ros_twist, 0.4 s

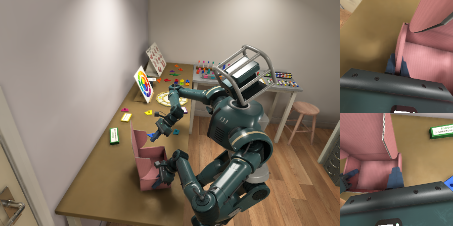R 441 -101 135, 64 19 -75, 28 -96 -1, 0. L 445 129 34, 58 3 -81, 6 -100 0, 9. Base. Camera 494 873 916, -12 -84 -52, -99 11 5

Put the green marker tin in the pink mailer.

right_twist: {linear: {x: -0.033, y: -0.026, z: -0.003}, angular: {x: -0.04, y: 0.09, z: -0.12}}
right_gripper: {position: 0.000}
left_twist: {linear: {x: 0.000, y: 0.000, z: 0.000}, angular: {x: 0.00, y: 0.00, z: 0.00}}
left_gripper: {position: 0.000}
cmd_vel: {linear: {x: 0.000, y: 0.000}, angular: {z: 0.000}}
